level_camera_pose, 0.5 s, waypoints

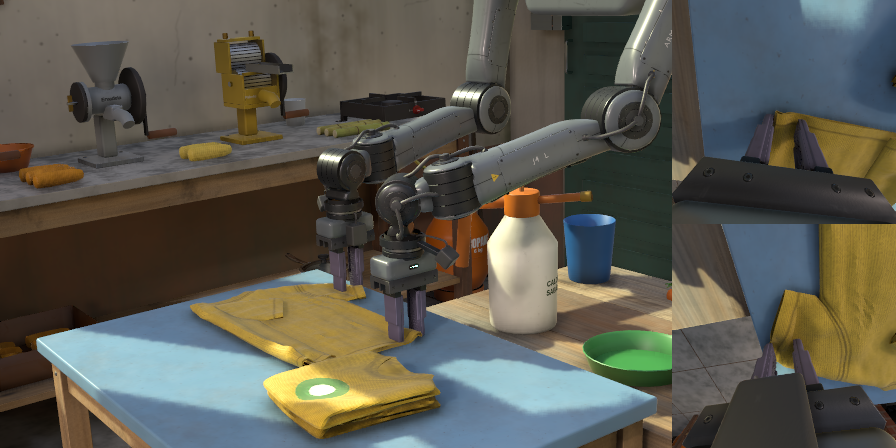R -9 542 1734, 0 100 0, -82 0 -57, 26. L 79 542 1470, 0 100 -1, -83 0 -56, 30. Base. Camera 1337, -1 24 97, 100 6 0
R498636684500600500418500443026 L520636617500600499417500444030 B500500500

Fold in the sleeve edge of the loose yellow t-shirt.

R498636684500600500418500443020 L520637618500600500417500444020
